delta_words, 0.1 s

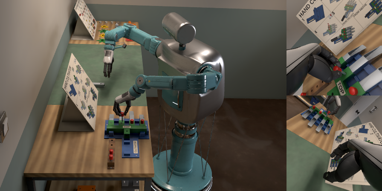R -162 992 1949, 0 100 0, -20 0 -98, 47, tips 15 15 125, 24 78 126, 6 78 126. L -61 1028 1566, 0 100 0, 100 0 4, 8, tips 14 -33 124, 25 -55 126, 6 -58 125. Base. Camera 1137, 2 50 86, 100 -5 0

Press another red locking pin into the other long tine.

R right 0 close 1t500500500i500500500m500501500 L near 1 close 8t503487496i497507497m500507497 B500500500
